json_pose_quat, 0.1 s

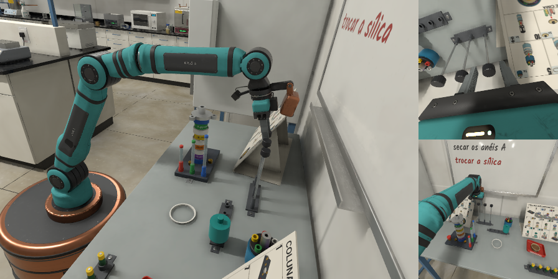R 934 -87 229, 29 -3 -96, 10 100 0, 49. Camera 855 -831 588, -12 87 -49, 98 18 7
{"arm": {"position": [0.934, -0.087, 0.229], "rotation": [0.147, 0.049, 0.988, -0.006], "gripper": 0.049}}

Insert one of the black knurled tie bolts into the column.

{"arm": {"position": [0.934, -0.086, 0.229], "rotation": [0.151, 0.049, 0.987, -0.006], "gripper": 0.020}}
